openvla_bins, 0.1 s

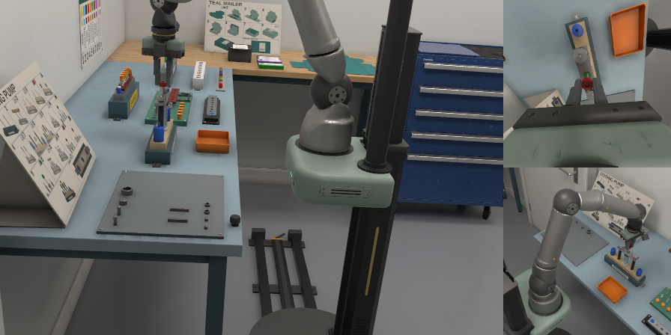R -252 -246 1643, -7 93 37, 99 11 -9, 21. Base. Camera 598, 7 -93 -37

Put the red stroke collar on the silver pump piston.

128 129 129 128 128 128 0 128 128 128
